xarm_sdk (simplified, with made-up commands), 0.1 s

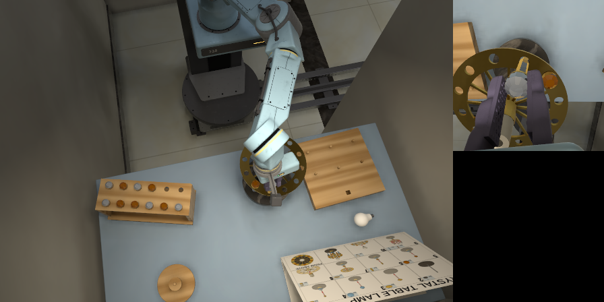R 786 -6 1051, 30 5 -95, 17 -98 0, 21. Base. Camera 996 -148 1947, -35 6 -94, 21 98 -2
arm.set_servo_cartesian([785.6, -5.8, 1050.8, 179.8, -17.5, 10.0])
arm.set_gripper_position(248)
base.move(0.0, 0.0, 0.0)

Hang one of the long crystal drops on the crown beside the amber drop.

arm.set_servo_cartesian([785.5, -5.7, 1014.9, 179.8, -17.5, 10.0])
arm.set_gripper_position(2)
